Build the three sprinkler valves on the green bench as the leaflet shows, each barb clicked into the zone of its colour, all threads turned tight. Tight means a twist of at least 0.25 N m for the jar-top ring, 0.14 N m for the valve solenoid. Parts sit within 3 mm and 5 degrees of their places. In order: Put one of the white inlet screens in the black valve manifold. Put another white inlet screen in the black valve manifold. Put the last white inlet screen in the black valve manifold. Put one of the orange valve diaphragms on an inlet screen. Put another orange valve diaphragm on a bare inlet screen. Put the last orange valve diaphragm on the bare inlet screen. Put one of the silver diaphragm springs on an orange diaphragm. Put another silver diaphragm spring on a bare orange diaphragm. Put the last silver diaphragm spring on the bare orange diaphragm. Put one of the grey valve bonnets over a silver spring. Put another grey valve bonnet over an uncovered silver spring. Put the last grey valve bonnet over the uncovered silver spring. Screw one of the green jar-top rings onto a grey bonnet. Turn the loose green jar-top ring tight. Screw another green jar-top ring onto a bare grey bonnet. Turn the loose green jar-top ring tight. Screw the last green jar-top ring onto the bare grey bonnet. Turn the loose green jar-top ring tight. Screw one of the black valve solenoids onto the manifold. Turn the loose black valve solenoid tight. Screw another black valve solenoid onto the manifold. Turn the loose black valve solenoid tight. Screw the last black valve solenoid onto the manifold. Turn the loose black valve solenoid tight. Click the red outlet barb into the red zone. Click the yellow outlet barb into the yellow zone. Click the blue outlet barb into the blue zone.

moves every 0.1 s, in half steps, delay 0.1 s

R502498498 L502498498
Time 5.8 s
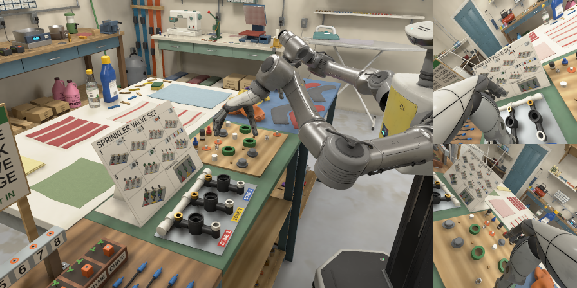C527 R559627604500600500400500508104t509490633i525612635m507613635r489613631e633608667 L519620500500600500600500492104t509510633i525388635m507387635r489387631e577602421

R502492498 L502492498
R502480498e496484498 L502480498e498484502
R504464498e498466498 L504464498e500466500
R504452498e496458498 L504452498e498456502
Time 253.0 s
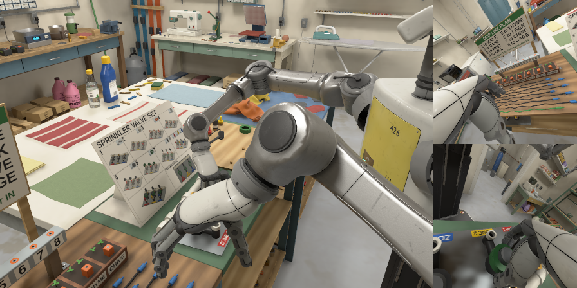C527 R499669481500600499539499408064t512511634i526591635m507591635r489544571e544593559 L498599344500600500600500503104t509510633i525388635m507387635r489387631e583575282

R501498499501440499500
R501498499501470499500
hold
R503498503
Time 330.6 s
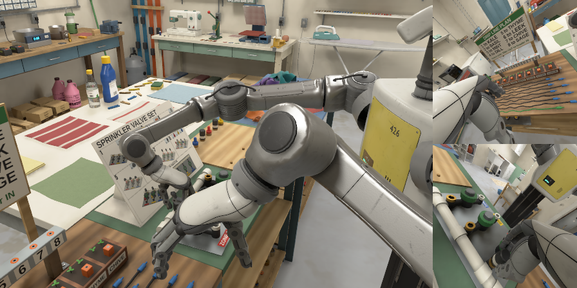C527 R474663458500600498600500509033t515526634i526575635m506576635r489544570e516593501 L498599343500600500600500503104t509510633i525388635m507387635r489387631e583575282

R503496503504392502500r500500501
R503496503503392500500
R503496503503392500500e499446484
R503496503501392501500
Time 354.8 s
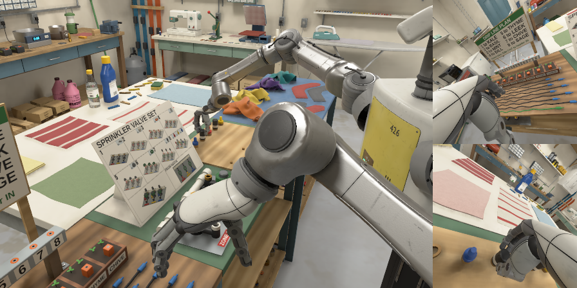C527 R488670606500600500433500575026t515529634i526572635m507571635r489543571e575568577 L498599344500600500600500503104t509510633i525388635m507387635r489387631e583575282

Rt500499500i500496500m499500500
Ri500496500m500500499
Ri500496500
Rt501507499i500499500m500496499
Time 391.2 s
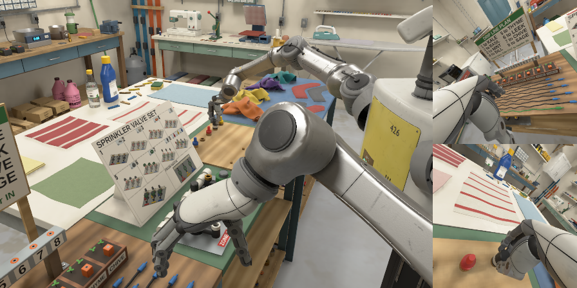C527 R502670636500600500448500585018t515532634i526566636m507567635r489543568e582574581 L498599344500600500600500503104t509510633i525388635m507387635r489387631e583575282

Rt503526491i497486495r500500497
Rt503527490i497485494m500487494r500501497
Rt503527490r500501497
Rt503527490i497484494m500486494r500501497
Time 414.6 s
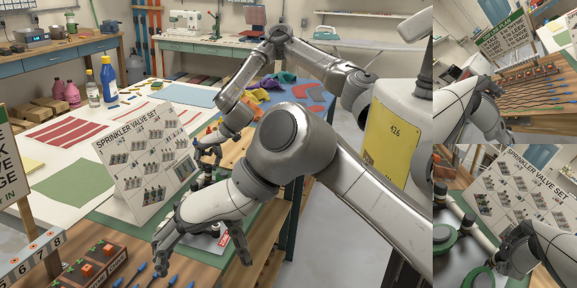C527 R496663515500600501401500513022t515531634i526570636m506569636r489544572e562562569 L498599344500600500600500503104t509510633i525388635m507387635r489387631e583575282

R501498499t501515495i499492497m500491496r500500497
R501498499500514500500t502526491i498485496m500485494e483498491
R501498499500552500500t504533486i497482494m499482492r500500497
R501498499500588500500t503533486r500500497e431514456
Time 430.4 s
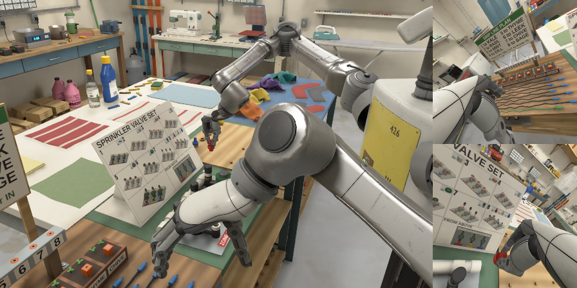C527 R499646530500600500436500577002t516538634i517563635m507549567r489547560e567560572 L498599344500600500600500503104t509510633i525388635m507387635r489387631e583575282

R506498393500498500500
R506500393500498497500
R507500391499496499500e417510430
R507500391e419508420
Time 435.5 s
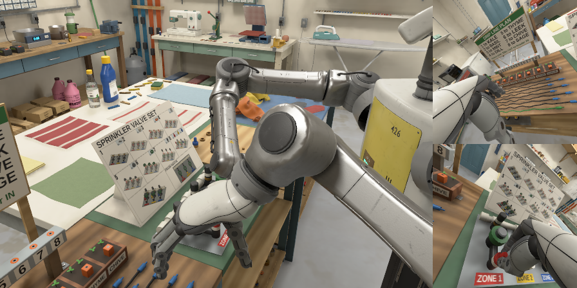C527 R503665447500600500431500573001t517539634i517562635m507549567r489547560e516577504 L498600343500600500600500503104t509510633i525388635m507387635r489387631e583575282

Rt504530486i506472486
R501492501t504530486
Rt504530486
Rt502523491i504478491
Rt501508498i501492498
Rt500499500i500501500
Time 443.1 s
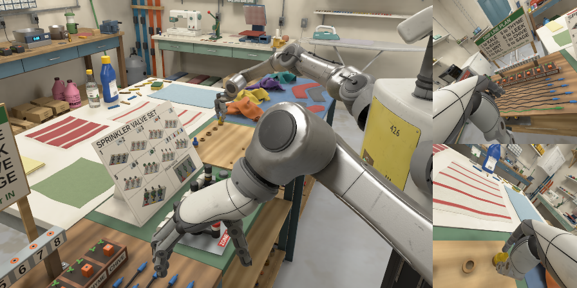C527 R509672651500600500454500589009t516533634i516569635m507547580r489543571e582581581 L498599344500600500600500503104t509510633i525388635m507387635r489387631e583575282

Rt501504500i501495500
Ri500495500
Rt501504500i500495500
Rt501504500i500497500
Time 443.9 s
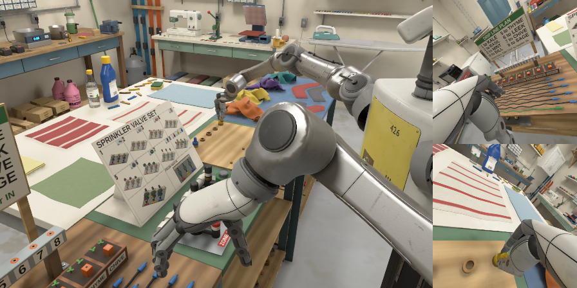C527 R509672651500600500454500589002t516537634i517564636m507547579r489543570e582581581 L498599344500600500600500503104t509510633i525388635m507387635r489387631e583575282

Rt501513496i502486495m500500497r500500497
Rt501513496m500500497r500500497
Rt501513496m500500497r500500497
Rt501514496m500500497r500501497
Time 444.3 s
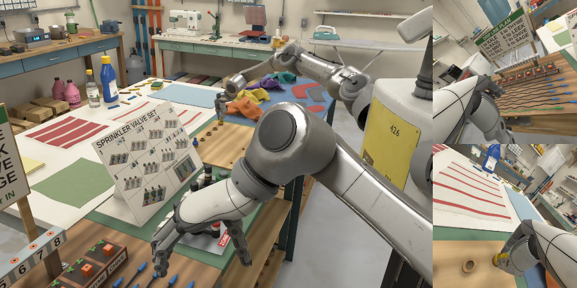C527 R509672651500600500454500589001t516538634i517563635m507547575r489544566e582581581 L498599344500600500600500503104t509510633i525388635m507387635r489387631e583575282

Rt501514495m500500497r500501497
R501484499t501514496m500500497r500501497
R501462499t501513496m500500497r500501497
R503436489t501513496m500500497
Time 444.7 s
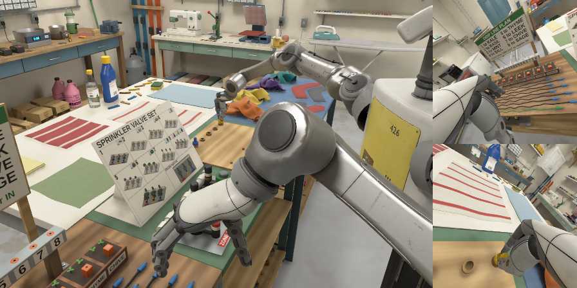C527 R509671651500600500454500589001t516538634i517563635m507548571r489545562e582580581 L498599344500600500600500503104t509510633i525388635m507387635r489387631e583575282

R504414472t501514495m500500497r500501499
R503414448500498500500t501514495m500501498r500501499
R504434419500496500500t501514495
R504458402500496500500t500513496
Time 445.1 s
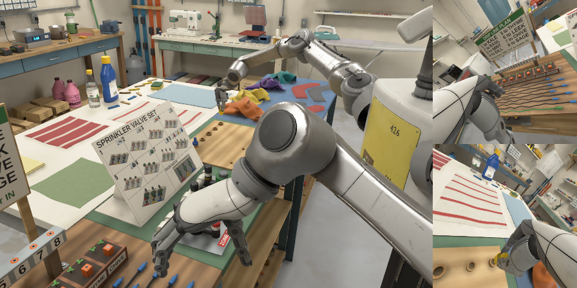C527 R509654643499600501453499588001t517538634i517563635m507548568r489546560e589568582 L498599344500600500600500503104t509510633i525388635m507387635r489387631e583575282

R504476394499496499500t500513496
R503490390497494497500t500513496
R502494388499494499500t500514496
R505496388499496499500t500514496
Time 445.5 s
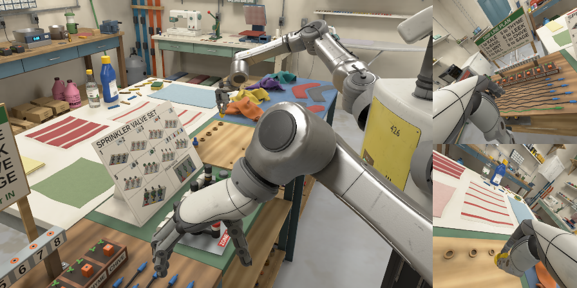C527 R510650621499600501450499587002t516538634i517563635m507549568r489546560e599560582 L498599344500600500600500503104t509510633i525388635m507387635r489387631e583575282

R503498387499496499500t500514495
R503498387499494499500t500514495
R505498388497494497500t500514495
R505498388497494497500t500513496
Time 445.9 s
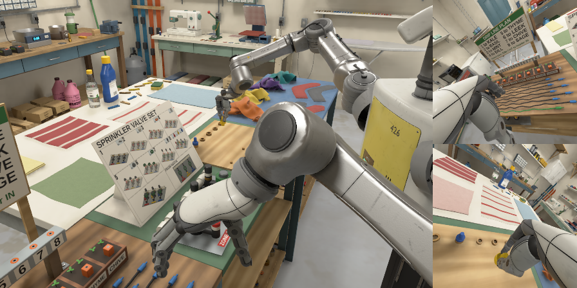C527 R511650597499600501447498585001t516538634i517563635m507549568r489546560e602558582 L498599344500600500600500503104t509510633i525388635m507387635r489387631e583575282

R503500387499494499500t500513496e473494495
R503500387t500513496
R502496388499496499500t500514495
R505500388499494499500t500514495
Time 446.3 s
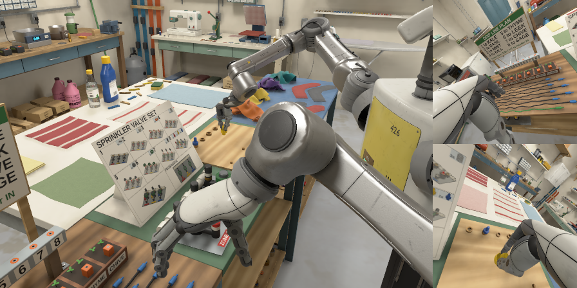C527 R511650572499600501444499583002t516538634i517563635m507549568r489546560e598557581 L498599344500600500600500503104t509510633i525388635m507387635r489387631e583575282

R503500390499494499500t500514496
R504500391499494499500t500513496
R503498390499494499500t500513496
R506498390499496499500t500514495e416496472
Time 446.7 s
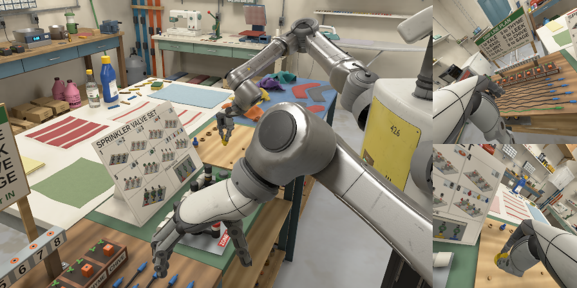C527 R512650549499600500441499580002t516538634i517563635m507549568r489546560e587557579 L498599344500600500600500503104t509510633i525388635m506387635r489387631e583575282

R506498390500496500500t500514495
R504498391500494500500t500514495
R503500390499494499500t500513496
R504500391499494499500t500513496e401504439
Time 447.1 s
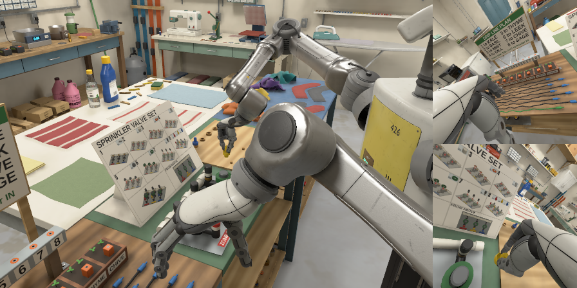C527 R512650524499600500438499578001t517538634i517563635m507549568r489546560e568557572 L498599344500600500600500503104t509510633i525388635m506387635r489387631e583575282

R504500394t500513496
R503498393500496500500t500514496
R504500391500494500500t500514496
R506504393499494499500t500514495
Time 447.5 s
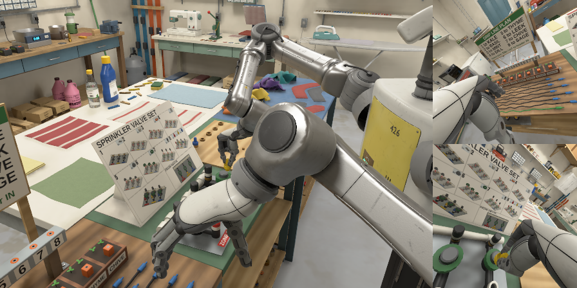C527 R513650500499600500435499576002t516538634i517563635m507549568r489546560e547559557 L498599344500600500600500503104t509510633i525388635m507387635r489387631e583575282

R504510397499494499500t500513495e422516406
R504518408t500513495
R505528427500496500500t500513496
R504536455t500513496
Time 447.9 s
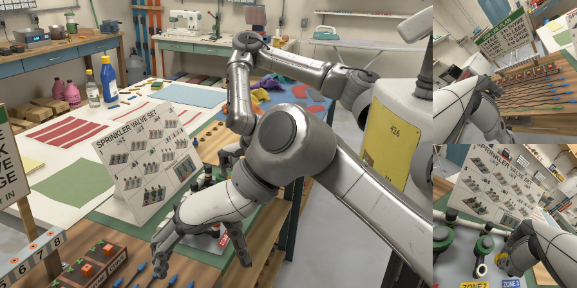C527 R513653478500600501433499574002t516538634i517563635m507549568r489546560e529563537 L498599343500600500600500503104t509510633i525388635m506387635r489387631e583575282

R503542480t500513496
R503534497t500514496
Rt500514496
Rt499514496
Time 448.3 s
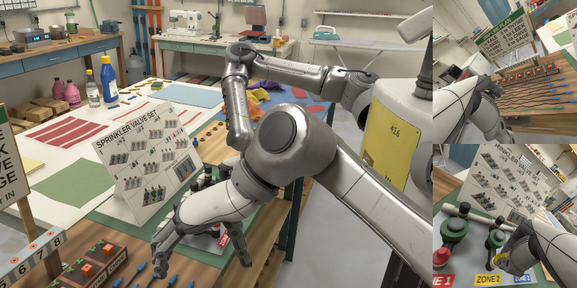C527 R514661474500600501432499573002t516538634i517563635m507549568r489546560e524570529 L498599344500600500600500503104t509510633i525388635m507387635r489387631e583575282

R501498501t499514495
Rt499514495
R501502504t499514495
R501504507t499513496
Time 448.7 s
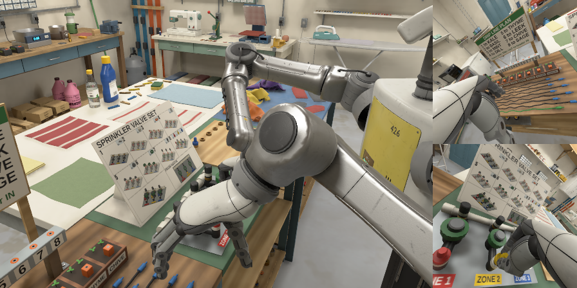C527 R514661474499600500432499573001t516538634i517563635m507549568r489546560e524570529 L498599343500600500600500503104t509510633i525388635m507387635r489387631e583575282

R500506506t499513496
R501510504t499513496
R501514501t499514495
R503514500t499514495
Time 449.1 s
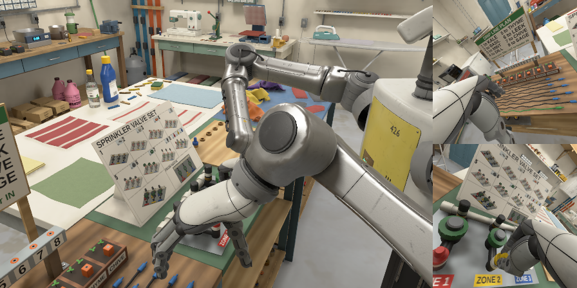C527 R513663475500600500432499573002t516538634i517563635m507549568r489546560e524571529 L498599343500600500600500503104t509510633i525388635m507387635r489387631e583575282

R503510500t499514495
R501504501t499513496
Rt499513496
Rt499513496i503486495
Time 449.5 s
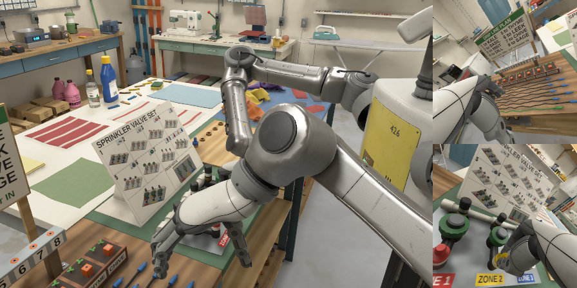C527 R513665474500600500432499573002t516538634i517563635m507549568r489546560e524573529 L498599343500600500600500503104t509510633i525388635m506387635r489387631e583575282

Rt499514495
R501502501t500522492i504478491r500500501
R501508501t501529487i504471486
R501512501t502529487
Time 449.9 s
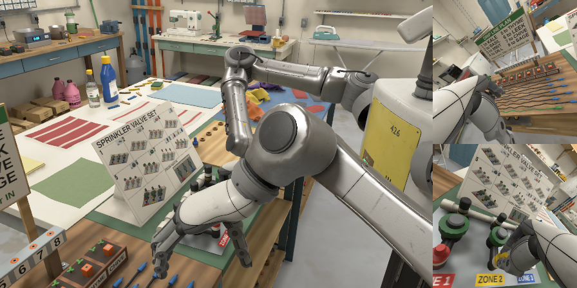C527 R513665475499600501432499573001t517538634i518563635m507549568r489546561e524573529 L498599343500600500600500503104t509510633i525388635m507387635r489387631e583575282

R503516500t502529487i505470485
R503520500t501528488r500500499
R501524501t503528488
R504524502t503528488i505470486
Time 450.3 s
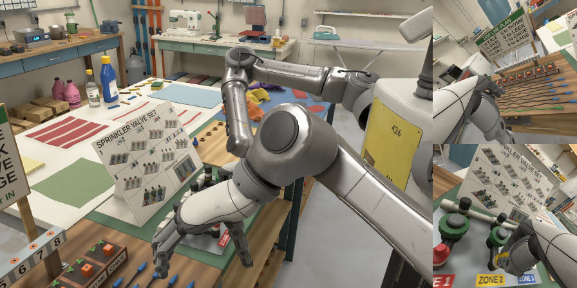C527 R513666475498600501432498573001t517539634i517563635m507549568r489546561e523574529 L499599343500600500600500503104t509510633i525388635m507387635r489387631e583575282

Rt503529488
Rt503528488
Rt503528488
Rt503528488
R503520503t503528488
R503512503t503528488
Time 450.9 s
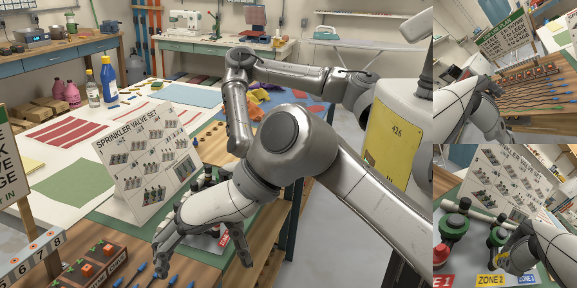C527 R513666475498600501432498573000t517539633i518563635m507549568r489546560e523574528 L499599343500600500600500503104t509510633i525388635m507387635r489387631e583575282

R504502502t503529488
R504494502t503529487
R501490501t503528487
Rt503529487
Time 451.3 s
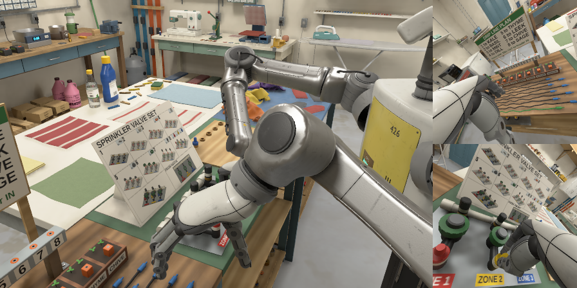C527 R513665475499600501432499573000t517539634i518561635m507549568r489546560e523573529 L498600343500600500600500503104t509510633i525388635m507387635r489387631e583575282

Rt503530487i504473487
Rt503530487i504474487
Rt503530487
Rt502515494i502486494
Rt500499500i501500500
Ri500501500
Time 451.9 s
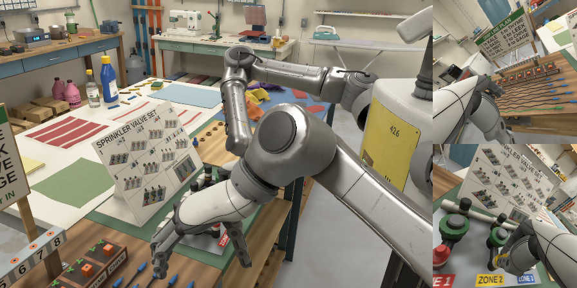C527 R513665474499600501432499573000t517538634i518561635m507549568r489546560e524573529 L498599343500600500600500503104t509510633i525388635m507387635r489387631e583575282

hold
Rt500500499
Ri500500499
Rt499496499i499504499m500500501r500500501
Rt499492500i499509499m500501504r500498505
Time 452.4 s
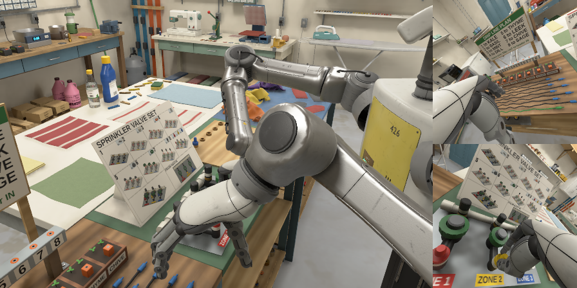C527 R513665474499600500432499573004t516536634i518563635m507549568r489546560e524573529 L498599343500600500600500503104t509510633i525388635m507387635r489387631e583575282

Ri498510500m500499507r500499506
Rt499496501i498505501m500497506r500499506
R501486501t500500501i499501501m500498506r500499506
R501462501m500499504r500499505
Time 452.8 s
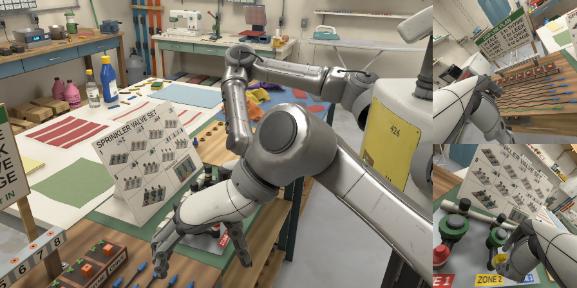C527 R513664475499600500432499573015t515529634i517573635m507547574r489545566e524573529 L498599343500600500600500503104t509510633i525388635m507387635r489387631e583575282

R503442506
R501430513m500500502
R493434537m500501502
R481450570500498500500
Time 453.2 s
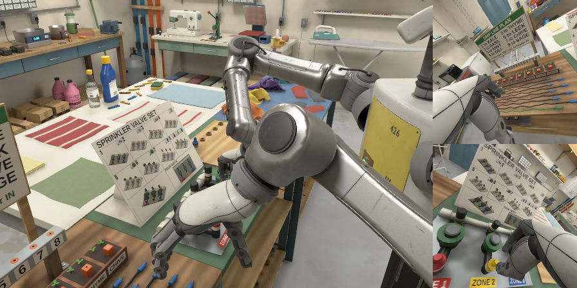C527 R513653476499600500432499573013t515530635i516572636m507546578r489544571e527564532 L498599343500600500600500503104t509510633i525388635m506387635r489387631e583575282

R475470595t500499500i500501500
R473484605500498500500
R473492605500498500500e578484580
R474496604500498500500
